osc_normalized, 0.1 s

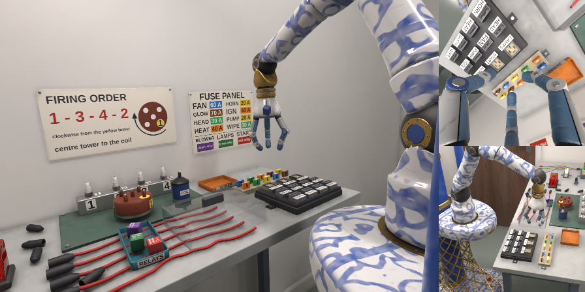R 511 77 161, -1 -1 -100, 82 58 -2, 47, tips 0 -38 147, 24 14 147, -24 14 147. Base. Camera -212 417 304, 96 -24 -17, -25 -97 -6

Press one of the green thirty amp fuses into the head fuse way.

[0.067, 0.036, -0.073, -0.003, -0.005, -0.099, 0.58, 0.000, 0.026, 0.000, 0.006, 0.006, 0.001, -0.005, 0.008, 0.000, 0.000, 0.000, 0.000]
